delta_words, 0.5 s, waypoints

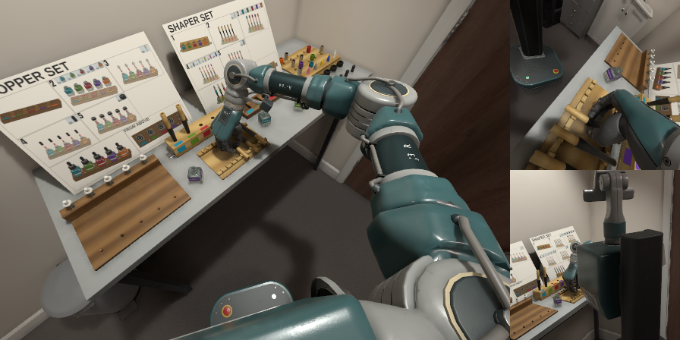R -67 504 428, 15 98 14, -70 20 -68, 13, tips 15 32 125, 24 61 125, 6 59 125, -10 40 60, -21 40 55. Base. Camera 532, 0 83 55, 100 0 0

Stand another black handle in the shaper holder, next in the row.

R left 2 up 22 tipnear 4 cw 6 tipleft 3 close 13t500505499i500499500m500496499r500500500l500500500 B500500500
